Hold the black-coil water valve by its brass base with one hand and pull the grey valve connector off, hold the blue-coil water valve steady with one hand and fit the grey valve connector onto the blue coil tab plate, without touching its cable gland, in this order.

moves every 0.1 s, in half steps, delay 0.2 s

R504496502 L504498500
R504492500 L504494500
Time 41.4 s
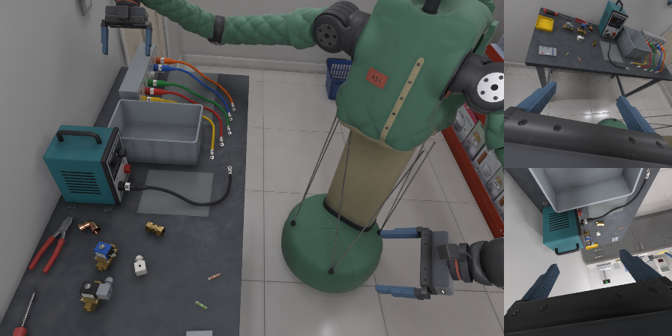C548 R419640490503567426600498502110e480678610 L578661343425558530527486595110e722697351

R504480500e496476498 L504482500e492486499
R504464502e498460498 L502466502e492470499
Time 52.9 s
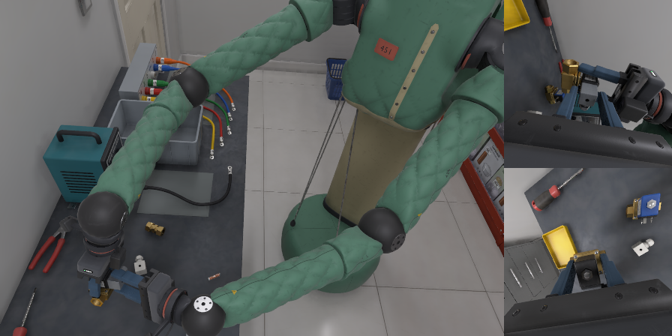C548 R429694340481596479515524596045e468652476 L438688341409511539499403525038e600687382

L504496502500500500462
hold
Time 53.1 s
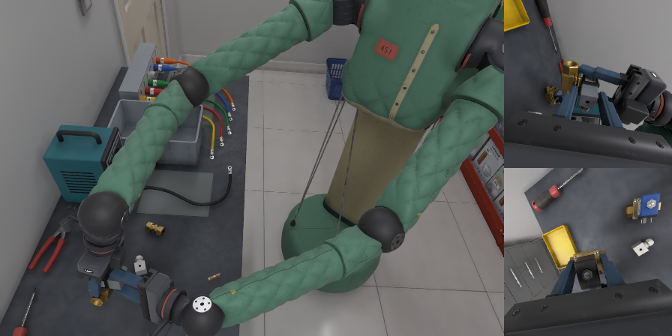C548 R430694340481596479515524596045e468652476 L438688341408511539499403525038e600687382

hold
hold
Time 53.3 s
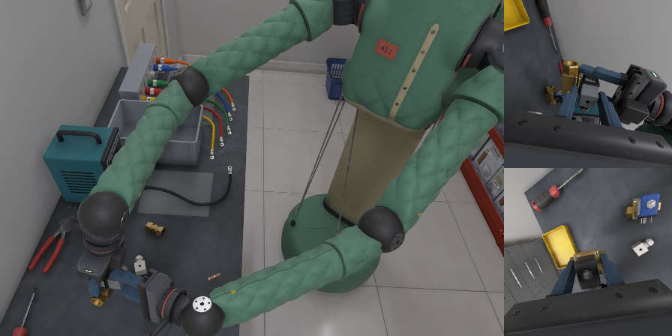C548 R430694340481596479516524596045e468652476 L438688341409511539499403525028e600687382

hold
L508492499500500502500
L514488499500500504500
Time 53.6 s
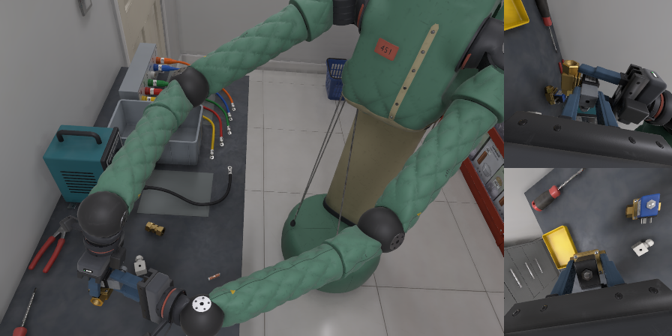C548 R429694340481596479516524596045e468652476 L438688341409511539499403525028e600687382

L516486500501498506500
L518484502501496506500
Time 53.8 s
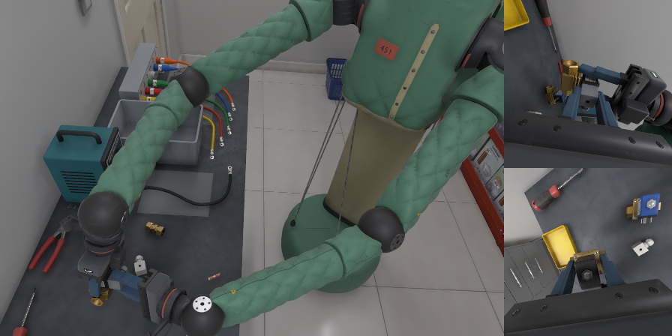C548 R430694340481596479515524596045e468652476 L438688341408511539499403525028e600687382

L520484502500504504500
L520482500500512502500
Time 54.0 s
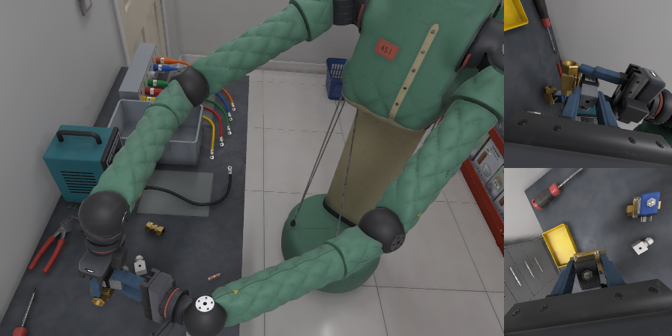C548 R431693340482596479515524596045e468652476 L439687341408509537501403525028e601688382

L520484500500506504500
L522484500501494506500
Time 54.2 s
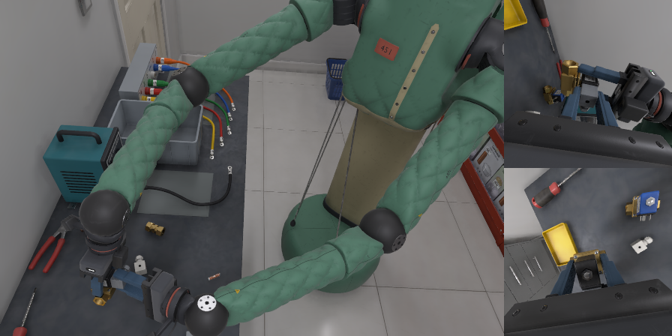C548 R431693340482596478515524596045e468652477 L439687341408509538501403525028e602689383

L524486499502502504500
L524484499502514500500
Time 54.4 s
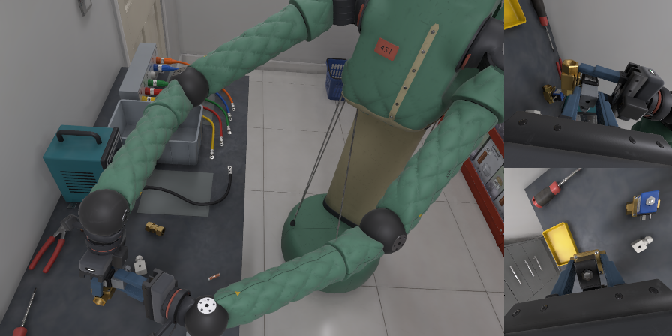C548 R431693340483596478514524596045e468652476 L440686341408508538502403525028e602689382

L516488500500508500500
L510498501500496500500
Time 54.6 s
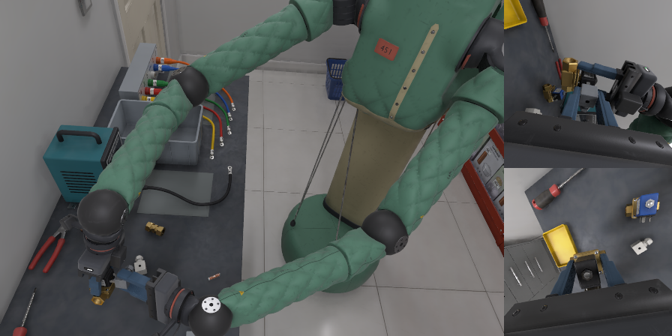C548 R430693341482596479515524596045e468652477 L442685340409507540503403524028e603690382

L514498499
L520496498
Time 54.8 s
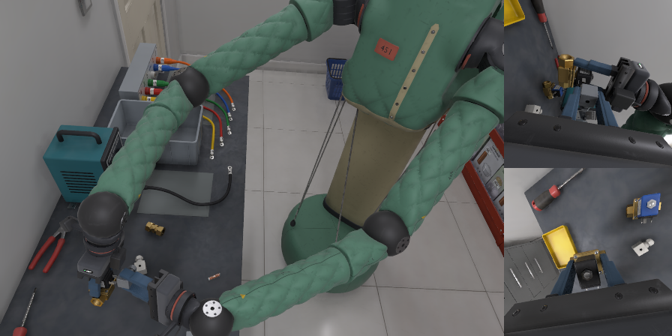C548 R430694340481596479516524596045e468652476 L443685340409507542503403524028e604689381

hold
L508496499
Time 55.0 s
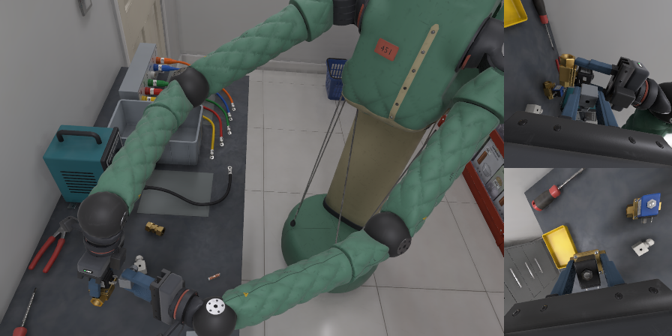C548 R430694340481596479515524596045e468652476 L445685340409507540503403524028e605691381

hold
hold
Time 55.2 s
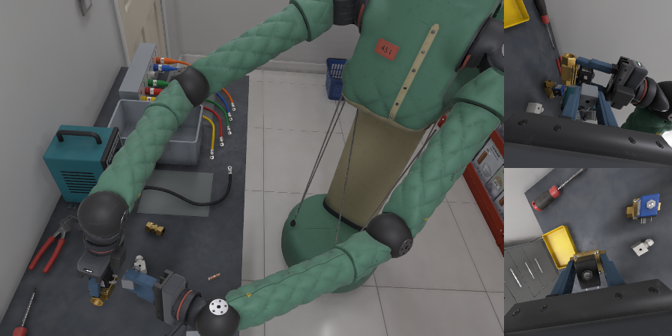C548 R430694340481596479516524596045e468652476 L446685340409507540503403524028e607692381

L532494497e504504500
R498492502 L562494499498500500500e532524499
R475496513508498501500 L575502524e551540507
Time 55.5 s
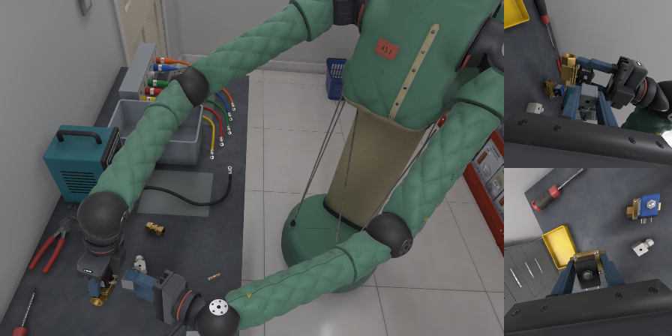C548 R429694340481596479516524596045e468652476 L445685340409507540503403524028e607692381

R448504524518496502500 L568504555498502502500e550544517
R437532529526494501500 L554508571498504502500e541542524
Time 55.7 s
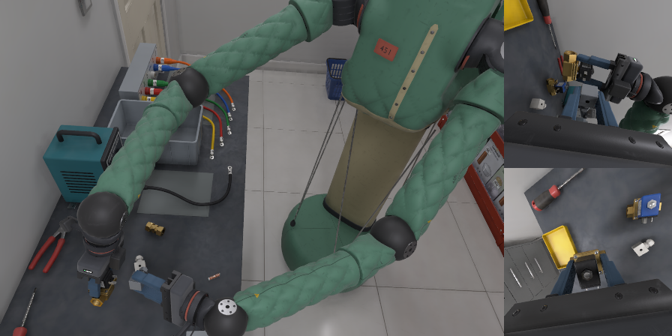C548 R429694340482596479515524596045e468652476 L452685340409508540502403525028e613696381

R443562528528494503500 L541510568498504502500e529534525
R468578518520496502500 L530508555498504500500e516524520
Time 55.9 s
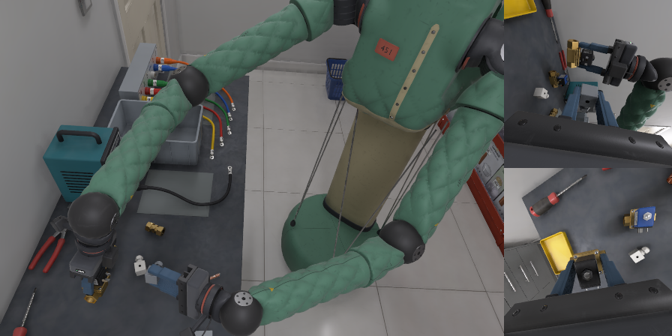C548 R423695343481597485514518597045e468649474 L459686345409508540503403526028e620702383

R491582509514496502500 L527506543498504500500e512516515
R504570504 L517500526
